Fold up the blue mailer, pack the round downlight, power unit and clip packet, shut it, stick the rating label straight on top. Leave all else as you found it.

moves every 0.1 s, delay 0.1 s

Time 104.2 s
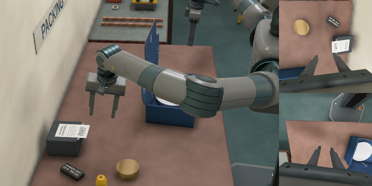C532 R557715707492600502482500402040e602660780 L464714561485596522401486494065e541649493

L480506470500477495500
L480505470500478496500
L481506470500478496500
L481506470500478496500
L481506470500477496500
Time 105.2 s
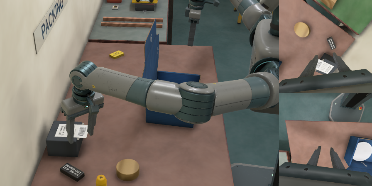C532 R557715707492600502482500402040e602660780 L447721536486598514424498435065e536655495

L483529474499480497500
L488538481499486498500
L494542489
L498535496
L500523499500499501500e497509500
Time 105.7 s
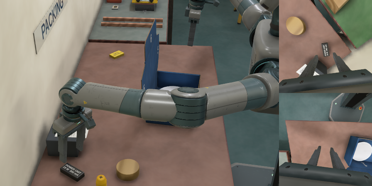C532 R557715707492600502482500402040e602660780 L442732528487599511439501421065e532660496

L501510501e498503501
Le498500502
hold
hold
L501499500
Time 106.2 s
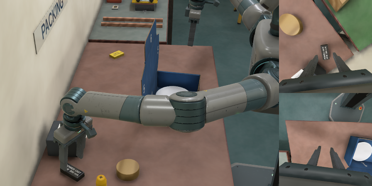C532 R557715707492600502482500402040e602660780 L442738528486598511440500420065e532662496

hold
L500507500
L499522501
L499532502
L499532502
L500523501
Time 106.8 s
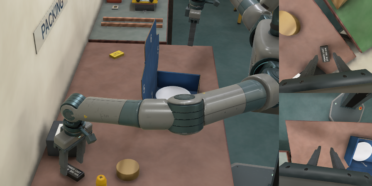C532 R557715707492600502482500402040e602660780 L441745528486599511440500420065e531665496

L501513500
L501507500
hold
hold
hold
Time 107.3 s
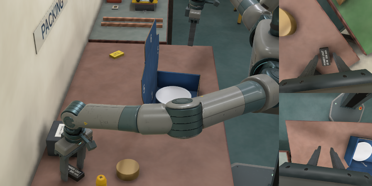C532 R557715707492600502482500402040e602660780 L441751529486598511440500420065e530668496

L501499500500500500475
hold
hold
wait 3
L501499500500500500495
hold
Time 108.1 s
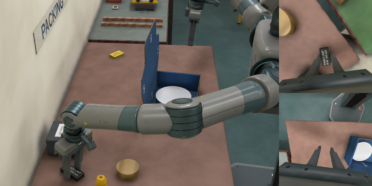C532 R557715707492600502482500402040e602660780 L441751529486598511440500420040e530668496

hold
L501499500500500500495
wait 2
L501495500
L501489500e499494503
L502475500e502487502
L504458500e504481501
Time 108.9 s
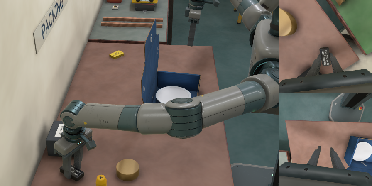C532 R557715707492600502482500402040e602660780 L441749528487599511440501420037e530668496

L505455500e504481501
L504467500
L503484500
hold
hold
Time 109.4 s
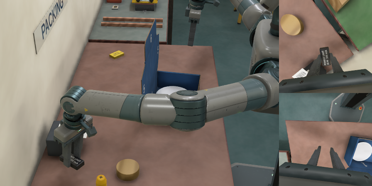C532 R558715707492600502482500402040e602660780 L442737528487599511440500420037e532662496

hold
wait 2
L510480501
L521463503500499500500
L537456510500497501500
L551464518500495500500
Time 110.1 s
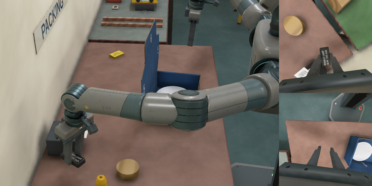C532 R557715707492600502482500402040e602660780 L444733529486598511440500420037e534660494

L558476524500494500500e530497473
L562484527500494499500
L563488528500494499500
L564488528500494499500
L564489528500493499500
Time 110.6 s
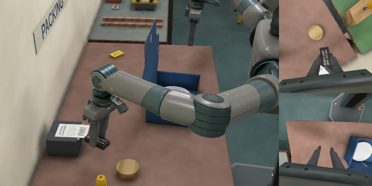C532 R557715707492600502482500402040e602660780 L466722537484598509446499416037e547658483

L564489528501493498500e519497487
L564489529501493498500
L564489529501494498500
L564489529500494499500
L564489529500494499500
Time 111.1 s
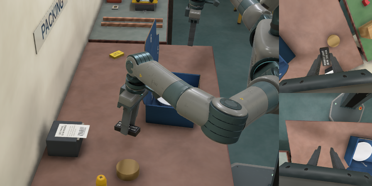C532 R557715707492600502482500402040e602659780 L491718549484598508455500411037e555657478

L562491533500493499500e503485503
L557493539501493499500e496477512
L547496548500493499500
L535499557501493499500
L523503564500493499500
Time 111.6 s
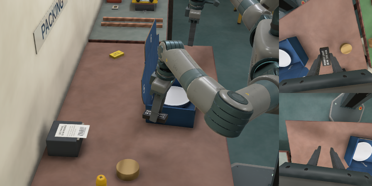C532 R558715707492600502482500402040e602660780 L516714565483598506464499407037e553647483

L514507568501493499500e457459561
L509508570501493499500
L506508570501493499500
L506509570501493499500
L505512569501494500500e464478577
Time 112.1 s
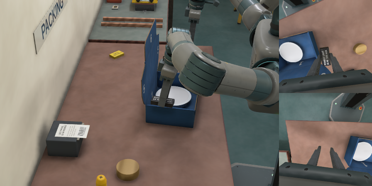C532 R557715707492600502482500402040e602659780 L520717589483598504473499404037e540634503

L503524561501495500500e466490571
L501537549501496500500e468503562
L498553531e468519545
L496561516e469530532
L495562507e472535521
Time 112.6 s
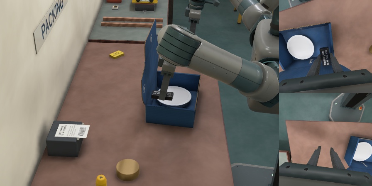C532 R558715708492600502482500402040e602660780 L521730612483599502480499402037e524633533

L496556503e476534515
L498542501501500500500e483527510
L499527500
L500514500
hold
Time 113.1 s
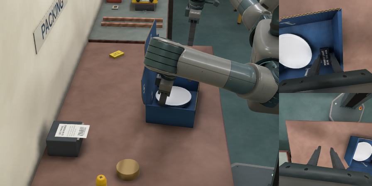C532 R557715707492600502482500402040e602660780 L519748614483599503480500402037e517642537

hold
hold
L501499499
hold
hold
hold
L501499498
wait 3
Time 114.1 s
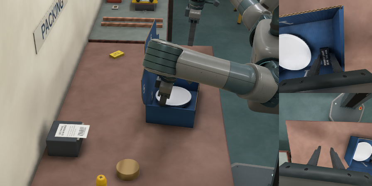C532 R557715707492600502482500402040e602660780 L519750613483599503480500402037e517643538

hold
R490500504500508500500 L500499499500500500511
R480501508499515500503 L501496499
R471502512499521500500 L502480499
R468502514498523500500 L504460498
R467502514499524500500 L506444498
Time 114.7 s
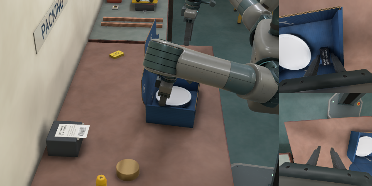C532 R551715710493600502467499406043e600661780 L519747613483599503480500402048e519640536

R467502514499524500503e489500496 L508438497e525464484
R467501514499524500500 L509438492
R467502514499524500500 L509443485500500500497
R467502514499524500500 L510455469500500499500
R467502514499524500504 L512470454500499498495
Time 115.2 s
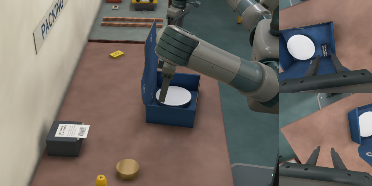C532 R539716716494600502440498420046e597661779 L522725611483598504480500402045e527629529

R467502513499524500500 L513481443e531508439
R467501513499524500500 L514487439499500497494e532514437
R467501513499524501500 L514489438499500497500e535519437
R467501514499524501504 L515491438499500496500e536525438
R467502514499524500500 L516495437498500496500e537530440
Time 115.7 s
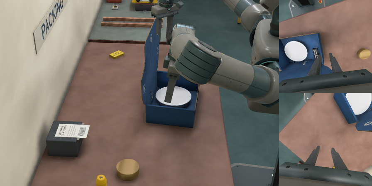C532 R523717722496600501414497448054e590661776 L527715588486599504481501402034e544634500

R467502515499524500500 L516497440498500495506e536532446
R467502515499524500500 L513499457
R467502515499524500503
R467502515500524500500e481497488 L504500492
R467503515500524500500e480496487 L501500498499500499500
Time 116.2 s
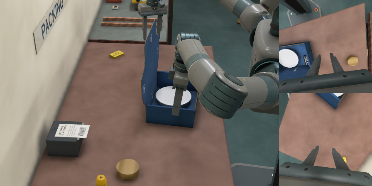C532 R510718728497600501402497480057e583661772 L532714570491600503480501402040e554642485

R467502515500524500500
R467501514500524501504 L501499499
R467502514500524500500
R467502514500524500500
R467502514500524500500
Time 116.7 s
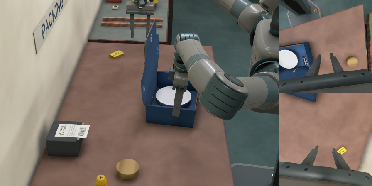C532 R497720733498600501401498511061e576660767 L532715569492600502481500402040e554642485

R467502514500524500504
R467502515500524501500
R467503515500524500500
R468504515500524500500
R468507514500523500504
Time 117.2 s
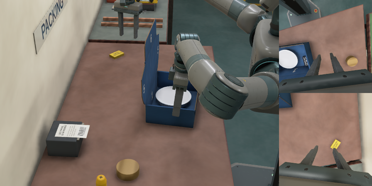C532 R482721740500600500412500547065e564662758 L532715569492600502481500402040e554642485

R468514514500523500500
R469523513500522500500
R477534510500517501500
R487541506500510501500
R496536503
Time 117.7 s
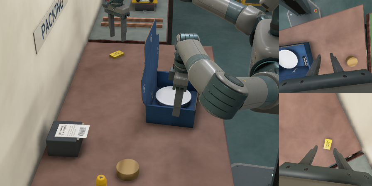C532 R470728745501600499428501570069e555666750 L532715569492600502481500402040e554642485

R499525502501501501503
R500512500
R501505500
R501501499500500500500
hold
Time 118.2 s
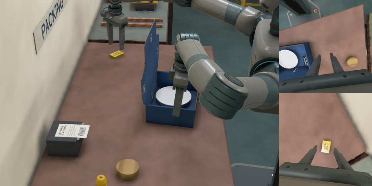C532 R469738746500600500431500572072e554671750 L532715569492600502481500402040e554642485

hold
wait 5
L501499501
R502498500
hold
hold
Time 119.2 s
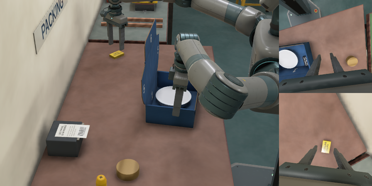C532 R469738745500600500431500572072e554671750 L532715570492600502481500402040e554642485

hold
R500515502
R499529504e496513497
R500536504
R500531503
R501520501
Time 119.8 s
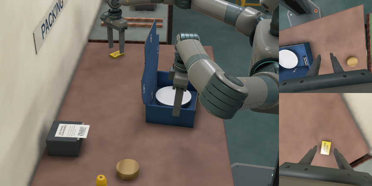C532 R468747746500600500431500572072e554675750 L532715570492600502481500402040e554642485

R501512500
hold
R501502500
hold
R501499500500500500474
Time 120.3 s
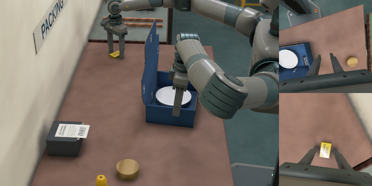C532 R468751747500600500431500572072e554677750 L532715570492600502481500402040e554642485

hold
hold
hold
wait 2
R502499500500500500497
hold
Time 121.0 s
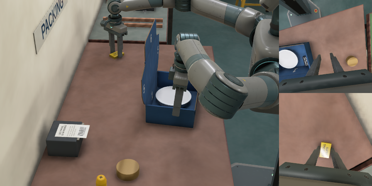C532 R468751747500600500431500572046e553677750 L532715570492600502481500402040e554642485

R502499500500500500497
R501499500
R501499500500500501497
hold
R501495500
R501489500500500500500
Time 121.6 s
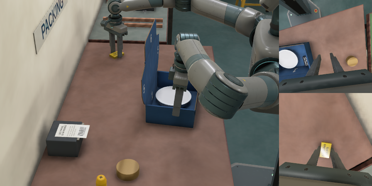C532 R469751747500600500431500572041e554677751 L532715570492600502481500402040e554642485

R502475500
R504459499
R505456499
R504468499
hold
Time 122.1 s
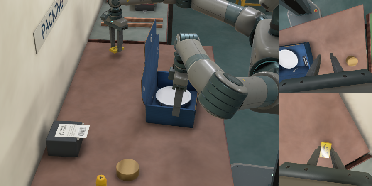C532 R469741746500600500431500572041e555672751 L532715570492600502481500402040e554642485

hold
R501499500
hold
R503495499
R511479497500498500500
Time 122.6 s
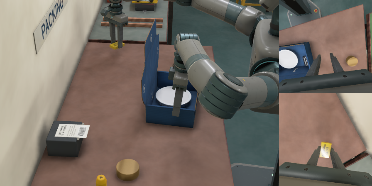C532 R469737746500600500431500572041e555670751 L532715570492600502481500402040e554642485

R521463492500496500500
R536458484500490500500
R549465476500484500500
R558477470500479500500
R561484467499477499500
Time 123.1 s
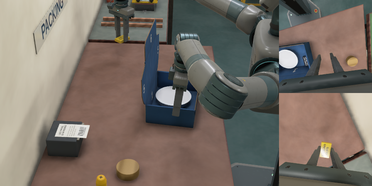C532 R481725741499600501423499563041e566662760 L532715570492600502481501402040e554642485

R562488466499476499500e535492525
R562488465499475499500e533493522
R563489465499475499500e531493519
R563489465499475499500
R563489465499475499500
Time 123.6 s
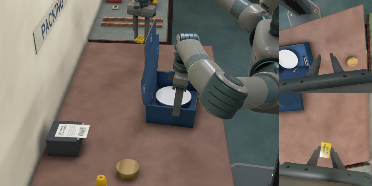C532 R505720727499600501406499534041e581659770 L532714570492600502481501402040e554642485

R563489465500475498500
R563489465500475498500
R562489465500476499500e517493507
R559490463499476499500e513492504
R555491461499475499500e506490500
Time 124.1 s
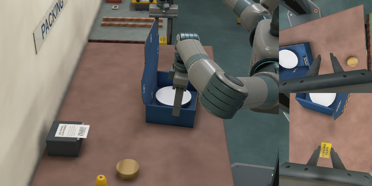C532 R530716713499600501400499500041e590657774 L532714570492600502481500402040e554642485

R546493456499475498500e493489493
R535496450499475498500e480487485
R521499442499475499500
R510501436499475499500
R503503432499475499500
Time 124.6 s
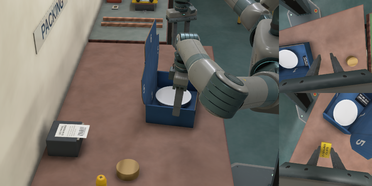C532 R545714697499600501405499469041e586653771 L532715570492600502481500402040e554642485

R499504431500475499500e443487451
R498505430500476500500e444489447
R497505430499476500500e447490443
R497505430499476500500e450494441
R496504431499476500500e453497439
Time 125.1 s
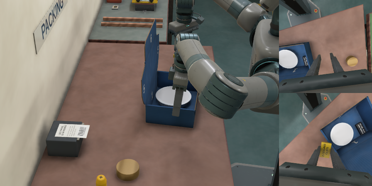C532 R545716669500600501421500439041e563647751 L532715570492600502481500402040e554642485

R496504430499476500500e456500436
R497504430499475500500e460502435
R497505430499475500500e464504433 L501499501
R497505431499475500500e468505433
R497505431499476500500
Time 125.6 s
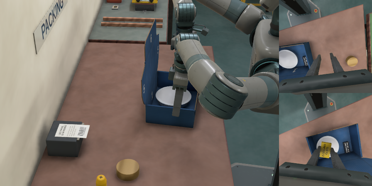C532 R542718637500600501450501413041e543647719 L532715569492600502481500402040e554642485

R497507433499477500500
R497518440499479501500
R498532450499482501500
R499549468499488501500
R500559484e487536480
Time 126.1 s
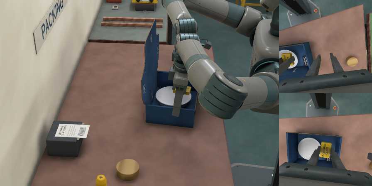C532 R541723614501600501476501403041e535651698 L532715569492600502481500402040e553642485

R500562495
R501556500
R502542501
R501528501
R501514501
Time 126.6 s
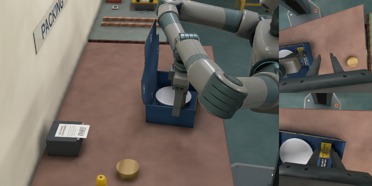C532 R541748610500600500481500402041e530666692 L532715570492600502481501402040e554642485

hold
hold
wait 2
R501499500
R501499500500500500511 L500498503500503500500
L499495507502510501500
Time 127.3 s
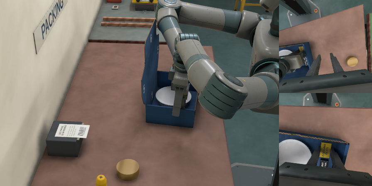C532 R541750610500600500481500402041e530668693 L532715570492600502481501402040e554642485

R501488501 L498493511504516501500
R501468501 L497491513505520501500
R501448501 L497491514505520501500
R501437500 L497491514505521501500
R500434504500501500500e512460507 L498491514506521501500
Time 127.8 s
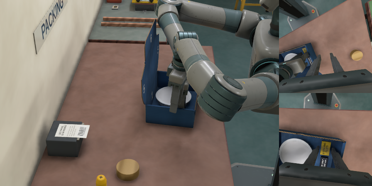C532 R541743610500600500481500402052e531663693 L530712573492599508461505408040e553644485

R499435510499504500500 L497491514506521501500
R497443520499510500497 L497491514506521501500
R494453531498515500500 L497492514505521501500e496503501
R491463540497520500491 L497492515505521501500
R490469545496522501500 L497491515505520501500
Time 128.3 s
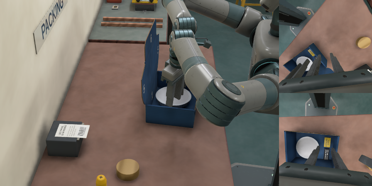C532 R539718614500600499473499404049e537648700 L529709578495598518436511424040e552646484

R492476538497519501500 L498493512504517501500
R496485524
R499493511 L500497503
hold
hold
